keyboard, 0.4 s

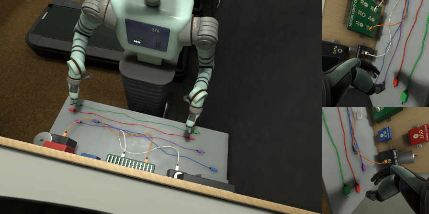R -411 850 413, -43 90 1, 6 4 -100, 25, tips 13 21 105, 20 58 106, 5 58 105. L 246 845 263, 35 92 -20, 48 1 88, 25, tips 13 -20 105, 20 -58 105, 5 -58 105. Base. Camera 960, 8 91 41, 100 -9 0

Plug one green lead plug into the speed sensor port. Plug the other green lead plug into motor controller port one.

R> a5 f44 w12 k2 e13 l6 L> d41 f48 w7 i1 q14 j4
